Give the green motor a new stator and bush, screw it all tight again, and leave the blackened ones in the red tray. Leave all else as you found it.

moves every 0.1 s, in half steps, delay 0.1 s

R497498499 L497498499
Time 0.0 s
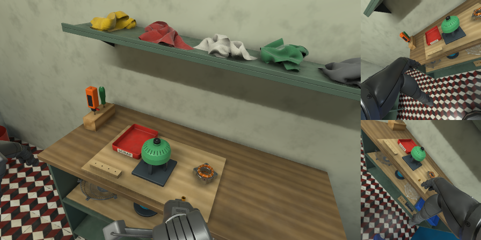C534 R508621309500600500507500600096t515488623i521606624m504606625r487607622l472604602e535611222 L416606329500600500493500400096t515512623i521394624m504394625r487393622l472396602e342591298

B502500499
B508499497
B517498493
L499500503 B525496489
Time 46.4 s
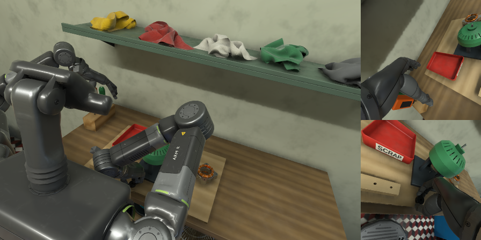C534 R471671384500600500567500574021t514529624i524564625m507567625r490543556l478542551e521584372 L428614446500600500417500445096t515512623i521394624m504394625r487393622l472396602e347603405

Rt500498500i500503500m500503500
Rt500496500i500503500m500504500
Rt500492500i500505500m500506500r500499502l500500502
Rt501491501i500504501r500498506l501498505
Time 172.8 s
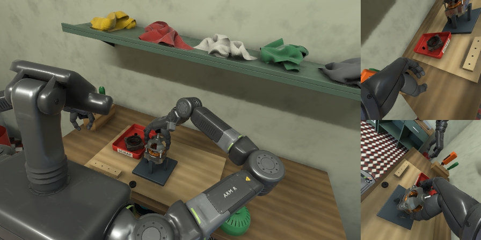C534 R493637408501600501408501539074t516503625i524592626m506592625r490543556l478542551e566600343 L409647436500600500417500445022t515472624i524435625m506435625r490460566l478461560e324610380

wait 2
R502498498
R502502498
R502504498t499518500i500492501
R500508498
R500512498
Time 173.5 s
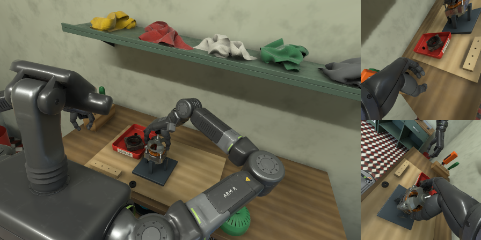C534 R493638408501600501408501539074t515503625i524592626m506593625r490543556l478542551e566601343 L409647436500600500417500445022t515472624i524435625m506435625r490460566l478461560e324610380

R502514498
R502514498
hold
hold
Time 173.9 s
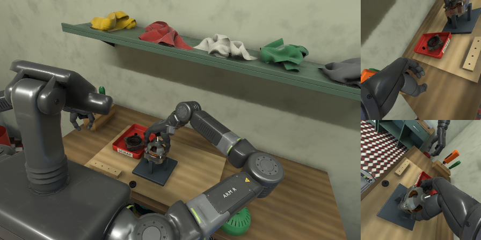C534 R493642408501600500408501539074t515503625i524592626m506593625r490543556l478542551e567603343 L409647436500600500417500445022t515472624i524435625m506435625r490460566l478461560e324610380

hold
hold
R501498496
R501498496500502500500
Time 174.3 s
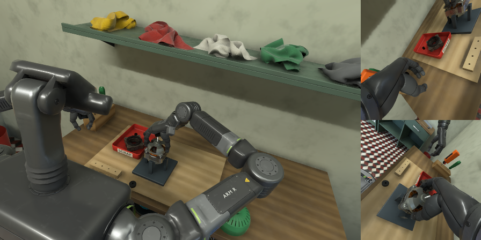C534 R493642408501600501408501539074t515503625i524592626m506593625r490543556l478542551e567603343 L409647436500600500417500445022t515472624i524435625m506435625r490460566l478461560e324610380

R499500496t501518500
R499504496
R500508498
R502510498
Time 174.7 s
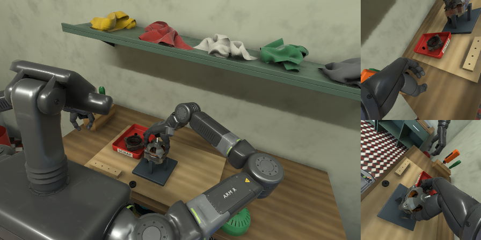C534 R493643408501600500408501540074t515503625i524592626m506593625r490543556l478542551e567603343 L409647436500600500417500445022t515472624i524435625m506435625r490460566l478461560e324610380

R502508498
R502508498
R502508498
hold
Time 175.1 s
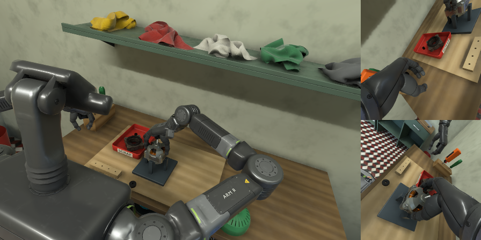C534 R493645408501600500408501540074t515503625i524592626m506593625r490543556l478542551e567604343 L409647436500600500417500445022t515472624i524435625m506435625r490460566l478461560e324610380

R502498498
Rt502518499i498492500
hold
hold
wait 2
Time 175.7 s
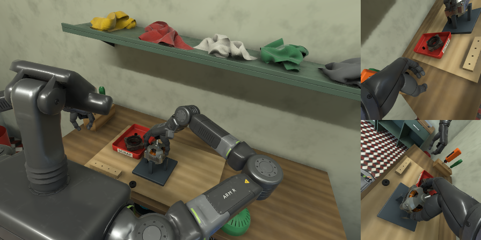C534 R493645408501600500408501540074t516503625i523592626m506592625r490543556l478542551e567605343 L409647436500600500417500445022t515472624i524435625m506435625r490460566l478461560e324610380

hold
Lt500503501i500495501m500498500
Lt500515502i500482503m500489502r500503509l500500502
Lt500528501i498471501m499475502r499495534l501501522
Lt500534498i497471498m498472501r497461553l498480545
Lt500525497i497478496m498472498r496434542l492445541
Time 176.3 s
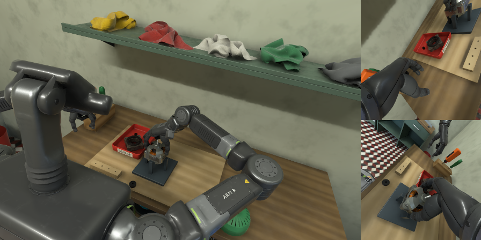C534 R493645408501600500408501540074t516503625i523592626m506592625r490543556l478542551e567605343 L409647436500600500417500445064t515493626i523410628m506416628r490460592l480464575e324610380

Lr496442517l492440518
Lr502473500l497462499
Rt500518500i500492501m500489499 Lm500497499r502490498l500484495
Rt500515501i500494501m500491500
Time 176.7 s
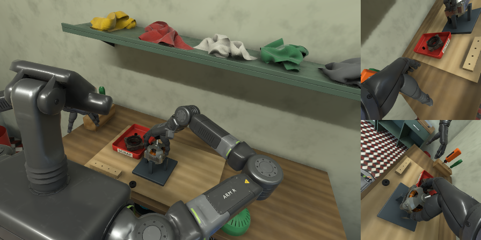C534 R493645408501600500408501540074t516503625i523592626m506592625r490543556l478542551e567605343 L409647436500600500417500445096t515512623i521394624m504394626r487397622l472402605e324610380

Rt500506500i500498500m500497500 Ll500495497
Rt500499500i499500500m500501500
Ri499501500m500501500
Rt500499500i500502500m500502500
Rt500498500i500502500m500502500
Rt500494500i500505500m500505500r500499501l500500501
Rt500493500i500505500m500505500r500498504l501498503
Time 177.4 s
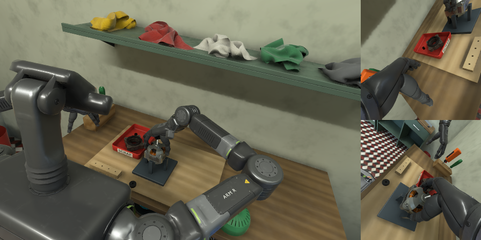C534 R493645408501600500408501540084t516498624i523597626m506596625r490543556l478542551e567605343 L409647436500600500417500445096t515512623i521394624m504394625r488393621l473398603e324610380

Rm500504500r500499503l501497504
Rr500498506l500499503
R501494496r500499504l500500502 L500496500t500498501i500502501m500503500r500503500l500503502
R501474496r500500504l500500502 L498480511503490495500t500493501i500508501m500508500r500508500l500507504
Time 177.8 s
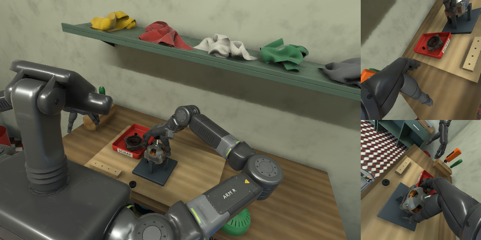C534 R493645408501600500408501540092t516493624i523600626m506600625r490541561l478540555e567604343 L409647436500600500417500445096t515512623i521394624m504394625r488394621l473398603e324610380

R502450498r500500502 L495458526507478493500t500489501i500512501m500513500r500512500l500510505
R506442499502506500500t499501500r500500502l500500502 L490434543512466487500t500487501i500509500m500512500r500512500l500510504
R512448500500514500500r500500502 L491418553515458485500i500506498m500512500r500512500l500504502
R535458501500526502500r500500502l501500502 L489408557519452484500i500508499m500505500r500505500l500504501
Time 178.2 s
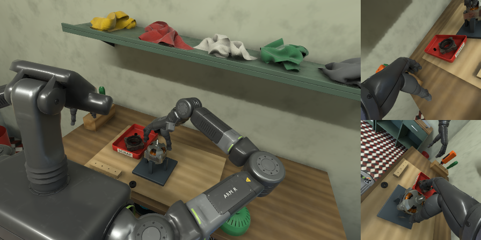C534 R494636408501600501409501542091t515493624i523600626m506600625r490541565l478540557e567601343 L407637443507600506428509431075t515498626i521408626m504408625r488408622l473410609e324609380

R558462502500540502500 L492406559521450485500t500497498i500504500m500505500r500504500
R577460496500552500500e529472441 L492414571524450487500t500502499m500501500
R584458491500556500500l500499501e527470435 L493430583522452489500t500495500i500504500m500504500r500502500
R589454486500560500500e526470429 L495450593519460492500t500496500i500502500m500501500
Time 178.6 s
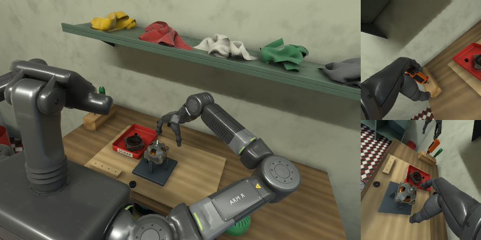C534 R506628408501600500426500568091t515494624i523600626m506600625r490541566l479540559e571596335 L405619458512596524458527413068t515496624i521412625m504413625r488413622l473416611e327608384

R594450483500560500500 L495464595515468495500t500493500i500502500m500501500
R596452480500558500500 L497480576512480498500t500499500l499496499
R594452481500554502500 L497486554508488500500
R578462482500542500500 L498494529
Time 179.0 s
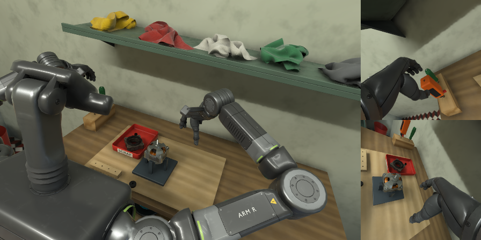C534 R525619405500600500461500592091t515494624i523600626m506600625r490541566l478539560e575592321 L404613476509593535477537410060t515491624i521415625m504415625r488414622l473415610e335609394

R557472488500526500500 Ll499497499
R529486494500512500500
hold
R502498498
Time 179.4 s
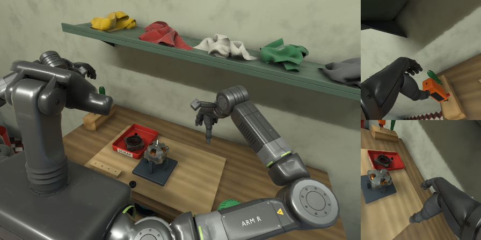C534 R536614403499600501477499597091t515494624i523600626m506600625r490541566l478539560e577591314 L404612479508593537478538410061t515491624i521415625m504415625r488414622l473414610e336609396

R500498498500500498500
hold
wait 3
R498498498
hold
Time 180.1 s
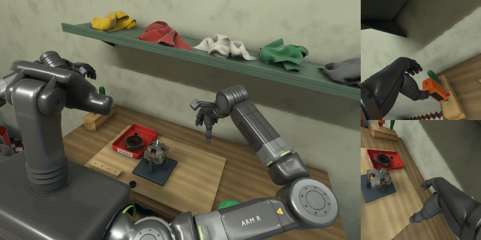C534 R536614403500600500477500597091t515494624i523600626m506600625r490541566l478539560e577591315 L404613479508593537478537410061t515491624i521415625m504415625r488414622l473414610e336609396

hold
hold
L499498496494506501500
L497500496486512503500
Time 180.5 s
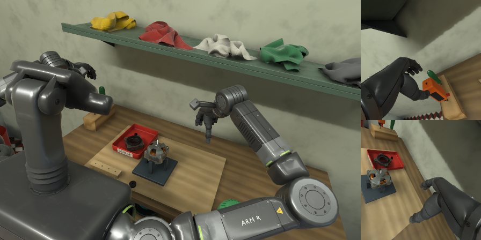C534 R535614404500600500477500597091t515494624i523600626m506600625r490541566l478539560e577591315 L404613479508593537478537410061t515491624i521415625m504415625r488414622l473414610e336609396

L498506502479520506500e510488510
L500514510473528510500
L504528518470532512500
L506542519468532515500
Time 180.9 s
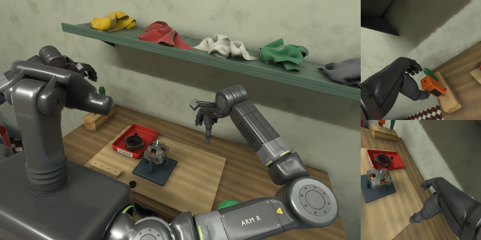C534 R535614403500600500477500597091t515494624i523600626m506600625r490541566l478539560e577591315 L404615479508597522465524409061t515491624i521415625m504415625r488414622l473414610e339607398

L504556511474526513500
L500564502480520512500
L499564496489512506500
L499556496
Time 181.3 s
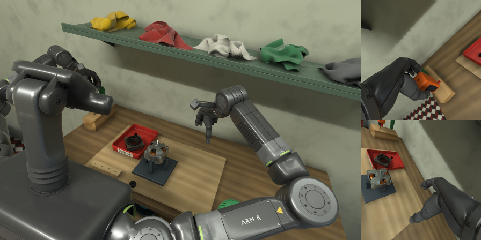C534 R535614404500600500477500597091t515494624i523600626m506600625r490541566l478539560e577591315 L404626482501600501446502416061t515491624i521415625m504415625r488414622l473414610e345608404

R499498496 L499550496
L500540498t500498500i500503500m500503500r500503500l500498499
L500522498t500495500i500505500m500505500r500505500l500500499
Li501500500m500505500r500505500l500500499
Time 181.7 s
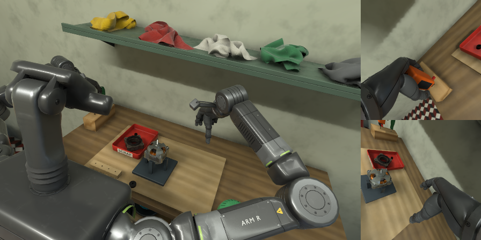C534 R535614403500600500477500597091t515494624i523600626m506600625r490541566l478539560e577591315 L404638481501600500444500417059t515491625i521417625m504417625r488416622l473415610e344612403

Lt500496500m500505500r500505500l499498499
Lt500496500i500497500m500505500r500505500l499497498
Lt500496500m500505500r500505500l499496498
Lt500496500m500505500r500505500l499492498
